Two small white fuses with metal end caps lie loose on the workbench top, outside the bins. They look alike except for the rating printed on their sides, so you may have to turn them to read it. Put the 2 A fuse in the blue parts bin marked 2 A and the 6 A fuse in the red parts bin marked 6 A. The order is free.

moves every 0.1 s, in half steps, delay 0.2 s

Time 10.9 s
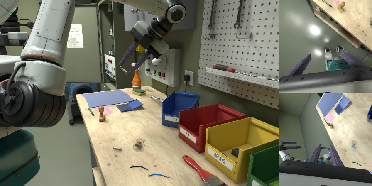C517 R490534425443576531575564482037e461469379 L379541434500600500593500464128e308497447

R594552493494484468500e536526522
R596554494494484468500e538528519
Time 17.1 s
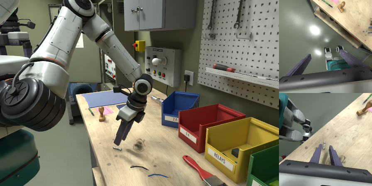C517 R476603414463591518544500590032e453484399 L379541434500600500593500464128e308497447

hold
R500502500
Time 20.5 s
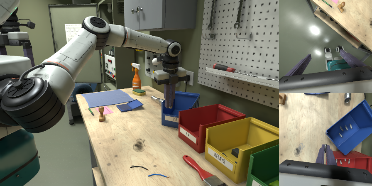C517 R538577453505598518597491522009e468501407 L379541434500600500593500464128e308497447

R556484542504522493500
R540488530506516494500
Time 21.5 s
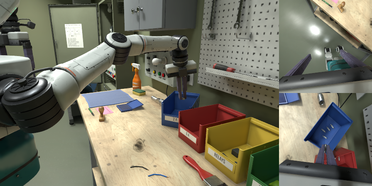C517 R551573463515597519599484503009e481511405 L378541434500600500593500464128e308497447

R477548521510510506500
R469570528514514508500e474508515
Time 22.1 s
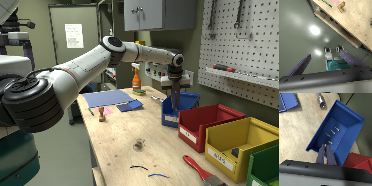C517 R544594470510595530599493489009e476516409 L378541434500600500593500464128e308497447

R497556512
R502540508502500501510e505536503
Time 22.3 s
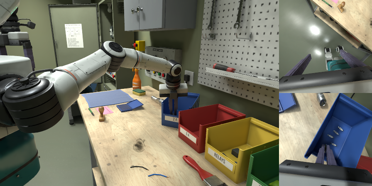C517 R542600472510595531599494487009e475518410 L379541434500600500593500464128e308497447

R501524506
R499512502
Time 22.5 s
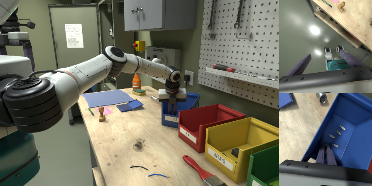C517 R542607473509594532599495486009e477524410 L379541434500600500593500464128e308497447

hold
R500500500
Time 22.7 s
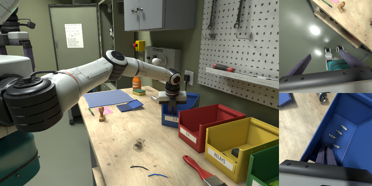C517 R542608474509594532599495486019e477525410 L379541434500600500593500464128e308497447

hold
hold
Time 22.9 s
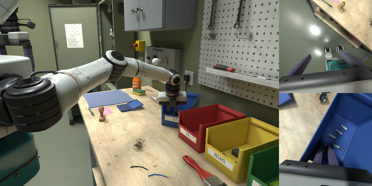C517 R542608474509594532599495486019e477525410 L378541434500600500593500464128e308497447

R500500500
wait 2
R499488497
R499470494
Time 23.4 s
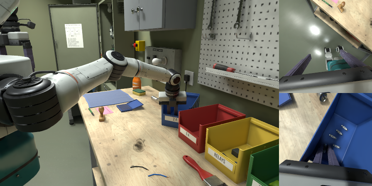C517 R542608474509594532599495486019e477525410 L379541434500600500593500464128e308497447

R496442491
R494420487
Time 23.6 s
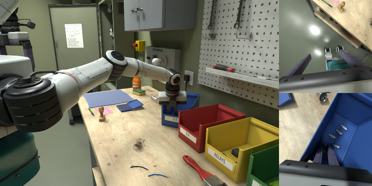C517 R542607473509594532599495486019e476523411 L379541434500600500593500464128e308497447

R492404483
R488398478497500501540
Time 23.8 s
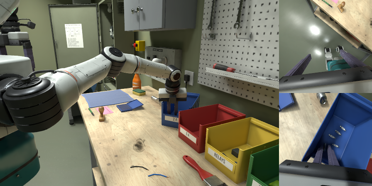C517 R542599472509594532599495486019e473517410 L379541434500600500593500464128e308497447

R484398476497500501540
R481404478500500500540
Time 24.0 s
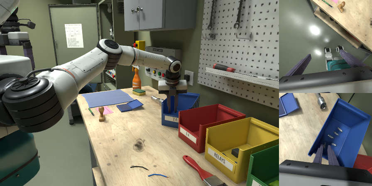C517 R541588470509594532599495486019e470511410 L379541434500600500593500464128e308497447

R481422481500500500540
R483442485499500502540
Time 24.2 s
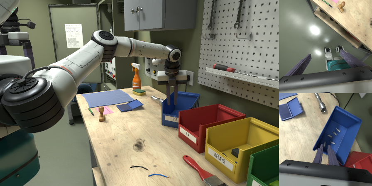C517 R539577468509594532599495486019e467504408 L379541434500600500593500464128e308497447

R490466489499500502540
R496484495500500500540
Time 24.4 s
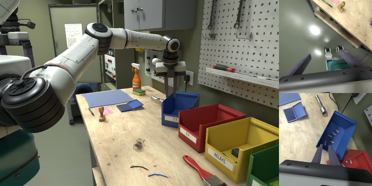C517 R537570466509594532599495487035e465502408 L378541434500600500593500464128e308497447

R498494499500500500540
R499498502500500500540
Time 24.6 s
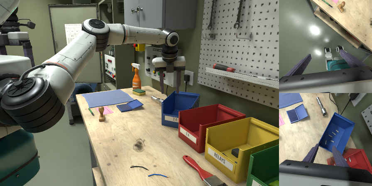C517 R536566465509594532599495486059e464500407 L379541434500600500593500464128e308497447

R500500500500500500540
R500502500500500500526
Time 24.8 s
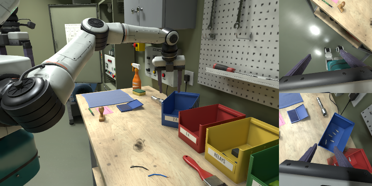C517 R536565465509594532599495486095e464500407 L378541434500600500593500464128e308497447

hold
hold
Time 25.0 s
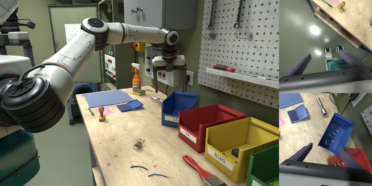C517 R536565464509594532599495486128e464500407 L379541434500600500593500464128e308497447

hold
hold
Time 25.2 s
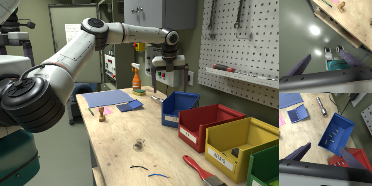C517 R536565465509594532599495486128e464500407 L379541434500600500593500464128e308497447

hold
hold
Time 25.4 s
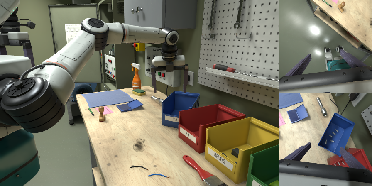C517 R536565465509594532599495486128e464500407 L379541434500600500593500464128e308497447

hold
hold
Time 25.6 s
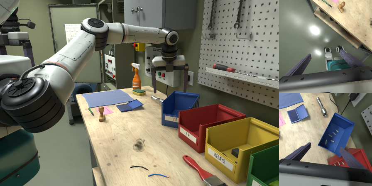C517 R536565465509594532599495486128e464500407 L379541434500600500593500464128e308497447

hold
hold
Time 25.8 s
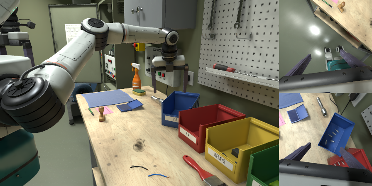C517 R536565465509594532599495486128e464500407 L379541434500600500593500464128e308497447

done
